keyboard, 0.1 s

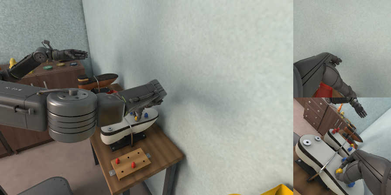R -30 455 562, -1 100 0, -56 -1 83, 4, tips 13 27 104, 13 52 105, 5 36 61, -9 33 54, -18 33 49. L -368 291 900, 93 9 -36, -36 -2 -93, 81, tips 13 10 103, 18 -89 104, 3 -89 105, -11 -90 102, -24 -88 86. Base. Camera 592, 2 53 85, 100 -3 0

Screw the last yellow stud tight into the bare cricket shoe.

R> e11 x4 middle 0 0 -1 ring 0 0 -1 little 1 1 -2
